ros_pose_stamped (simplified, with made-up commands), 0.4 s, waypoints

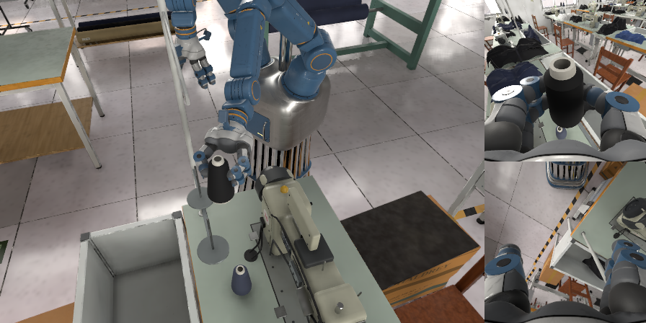R 447 -2 1237, 0 0 -100, 0 100 0, 115, tips 0 -72 116, 15 70 117, -15 70 117. L 676 369 1233, 82 47 -32, 50 -86 0, 39, tips 0 32 115, 15 -29 117, -15 -32 117. Camera 971 742 1722, -50 -51 -70, -70 72 -3
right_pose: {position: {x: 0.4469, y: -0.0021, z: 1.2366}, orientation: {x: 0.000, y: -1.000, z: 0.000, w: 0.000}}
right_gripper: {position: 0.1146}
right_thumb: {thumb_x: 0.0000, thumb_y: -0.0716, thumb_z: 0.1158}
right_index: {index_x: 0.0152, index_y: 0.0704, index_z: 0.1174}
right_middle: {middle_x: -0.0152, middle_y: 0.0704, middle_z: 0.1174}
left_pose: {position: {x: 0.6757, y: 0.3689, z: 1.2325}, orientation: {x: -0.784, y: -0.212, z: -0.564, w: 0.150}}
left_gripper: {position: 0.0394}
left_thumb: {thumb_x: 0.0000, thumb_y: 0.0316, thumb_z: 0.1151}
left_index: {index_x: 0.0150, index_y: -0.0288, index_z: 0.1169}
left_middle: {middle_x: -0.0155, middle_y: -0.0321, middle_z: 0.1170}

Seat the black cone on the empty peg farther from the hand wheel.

right_pose: {position: {x: 0.4474, y: -0.0018, z: 1.2364}, orientation: {x: 0.000, y: -1.000, z: 0.000, w: 0.000}}
left_pose: {position: {x: 0.7214, y: 0.3823, z: 1.2337}, orientation: {x: -0.787, y: -0.203, z: -0.564, w: 0.143}}
left_gripper: {position: 0.0247}
left_thumb: {thumb_x: 0.0000, thumb_y: 0.0144, thumb_z: 0.1080}
left_index: {index_x: 0.0152, index_y: -0.0141, index_z: 0.1112}
left_middle: {middle_x: -0.0145, middle_y: -0.0161, middle_z: 0.1111}
